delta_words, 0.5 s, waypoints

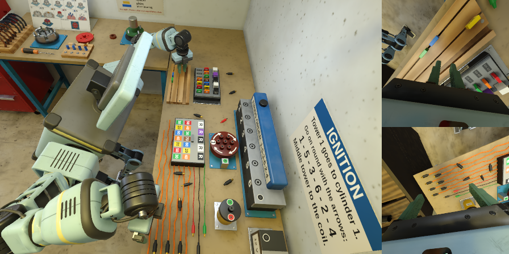R -80 644 138, 0 100 0, 17 0 99, 110. L -3 827 1010, 1 100 -1, 88 0 48, 23. Base. Camera 912, 5 81 58, 100 -6 0

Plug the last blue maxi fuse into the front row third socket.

R right 0 L left 55 down 21 away 17 cw 31
